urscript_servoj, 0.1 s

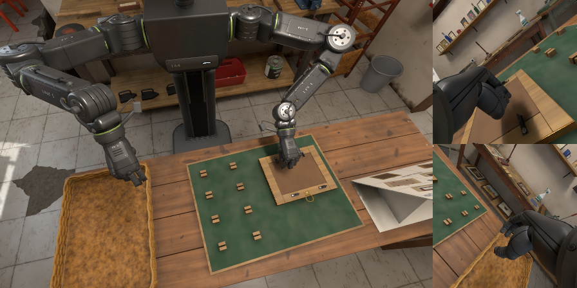R joints 109 52 -95 106 81 -67 41, 555 -172 284, 0 0 -100, 95 30 0, 30, tips 13 18 104, 20 61 105, 5 60 105, -8 33 56, -17 33 50. L joints 85 72 -116 123 5 -50 102, 512 286 69, 34 -6 -94, -94 -12 -33, 0, tips 18 -37 68, 14 -40 105, 5 -36 63, -8 -34 56, -19 -33 50. Torso joints 737. Base. Camera 795 1 808, -49 6 -87, 14 99 -1
servoj([1.8972, 0.9004, -1.6548, 1.8458, 1.4083, -1.1679, 0.7085]) # right
rq_move(161) # right
set_thumb([0.013, 0.018, 0.104]) # right
set_index([0.020, 0.061, 0.105]) # right
set_middle([0.005, 0.060, 0.105]) # right
set_ring([-0.008, 0.033, 0.056]) # right
set_little([-0.017, 0.033, 0.050]) # right
servoj([1.4779, 1.2626, -2.0228, 2.1428, 0.0809, -0.8717, 1.7792]) # left
rq_move(255) # left
set_thumb([0.018, -0.037, 0.068]) # left
set_index([0.014, -0.040, 0.105]) # left
set_middle([0.005, -0.036, 0.063]) # left
set_ring([-0.008, -0.034, 0.056]) # left
set_little([-0.019, -0.033, 0.050]) # left
set_torso([0.737])
set_base([0.000, 0.000, 0.0000])

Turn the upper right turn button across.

servoj([1.8972, 0.8993, -1.6547, 1.8440, 1.4093, -1.1682, 0.7075]) # right
rq_move(162) # right
set_middle([0.006, 0.060, 0.105]) # right
servoj([1.4827, 1.2536, -2.0242, 2.1251, 0.0880, -0.8623, 1.7778]) # left
set_index([0.014, -0.041, 0.105]) # left
set_little([-0.019, -0.032, 0.050]) # left
set_base([0.000, 0.000, -0.0002])
